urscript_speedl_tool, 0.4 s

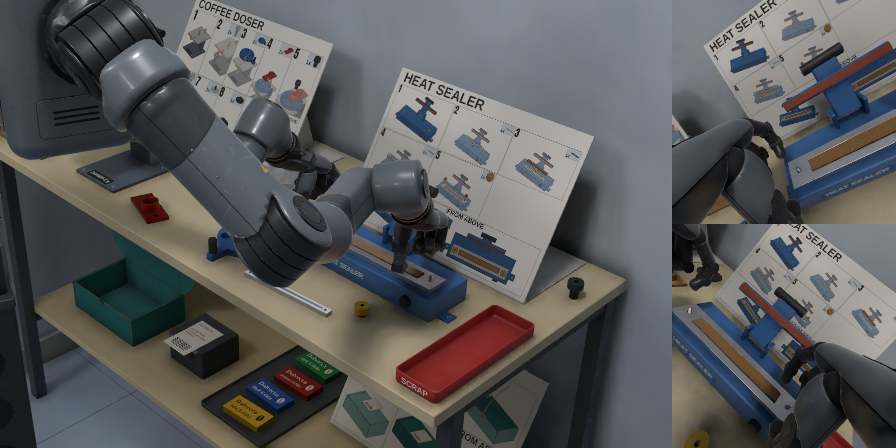R 142 904 1457, -5 100 4, 54 0 84, 27, tips 17 16 111, 27 77 113, 6 44 73, -13 41 66. L -15 901 1612, 6 100 -5, -59 0 -81, 32, tips 18 -13 112, 27 -78 111, 6 -43 75, -13 -40 66. Base. Camera 1001, 1 50 87, 100 -2 0

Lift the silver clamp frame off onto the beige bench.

speedl(in_tool([-0.042, 0.050, 0.017, -0.01, 0.08, 0.38]), a=5) # right
rq_move(168) # right
set_thumb([0.000, -0.022, -0.002]) # right
set_index([0.003, 0.019, -0.003]) # right
set_middle([0.000, 0.001, 0.010]) # right
set_ring([0.000, 0.000, 0.010]) # right
speedl(in_tool([0.025, -0.046, 0.022, -0.01, 0.06, 0.30]), a=5) # left
rq_move(168) # left
set_thumb([-0.002, 0.005, -0.006]) # left
set_index([0.000, -0.010, 0.002]) # left
set_middle([0.000, -0.001, 0.000]) # left
set_ring([0.000, 0.000, 0.002]) # left
set_base([0.000, 0.000, 0.000])
